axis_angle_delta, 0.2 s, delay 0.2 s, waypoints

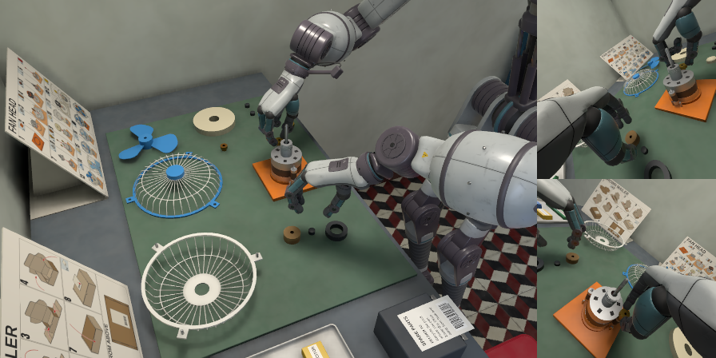R 553 -171 110, 0 1 -100, 98 20 0, 4, tips 17 40 152, 24 75 154, 9 54 86. L 581 84 103, 17 -12 -98, -82 53 -21, 44, tips 21 -26 153, 34 -90 154, 9 -90 154. Base. Camera 943 701 844, -28 -68 -68, -92 40 -2

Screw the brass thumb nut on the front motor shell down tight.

right position: 0.0 0.1 -0.1; rotation: -0.01 0.00 -1.00 32.9; gripper: 0.0; thumb: 0.3 1.1 -0.3; index: 0.2 -0.9 -0.3; middle: 0.0 0.0 -0.4
left position: 0.0 0.1 0.0; rotation: 0.32 0.88 0.35 0.1; gripper: 4.4; thumb: 0.0 0.0 0.0; middle: 0.0 0.0 0.0
base: 0.0 0.0 0.0
